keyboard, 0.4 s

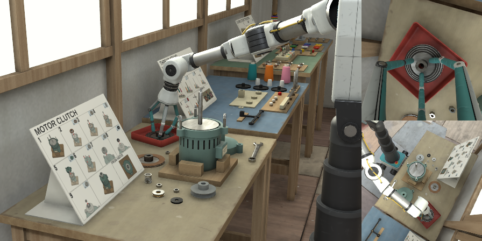R -81 671 2004, -21 96 16, 83 26 -48, 48, tips 0 -32 200, 27 15 199, -25 14 199. Base. Camera 696, 0 29 96, 100 -1 0

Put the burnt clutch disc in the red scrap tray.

> r5 l1 z5 index 0 1 0 middle -1 1 0
